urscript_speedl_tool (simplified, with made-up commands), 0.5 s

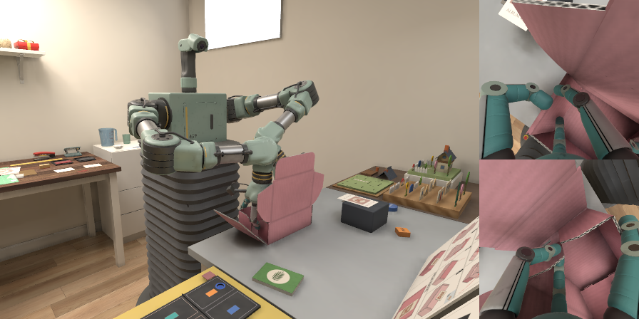R 61 397 813, -4 100 8, 48 -5 88, 60, tips 0 -5 143, 85 49 138, -10 6 146. L 218 348 925, 55 83 -6, 17 -19 -97, 51, tips 0 -2 146, 17 -9 108, -70 -39 148. Base. Camera 1236, 0 22 97, 100 -1 0

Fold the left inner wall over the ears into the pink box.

right: speedl(in_tool([0.000, 0.000, 0.000, 0.00, 0.00, 0.00]), a=5)
right: rq_move(162)
right: set_thumb([0.000, -0.002, 0.001])
right: set_index([0.014, 0.009, -0.011])
right: set_middle([0.000, 0.000, 0.000])
left: speedl(in_tool([0.000, 0.000, 0.000, 0.00, 0.00, 0.00]), a=5)
left: rq_move(166)
left: set_thumb([0.000, 0.000, 0.000])
left: set_index([0.000, 0.000, 0.000])
left: set_middle([0.000, 0.000, 0.000])
set_base([0.000, 0.000, 0.000])
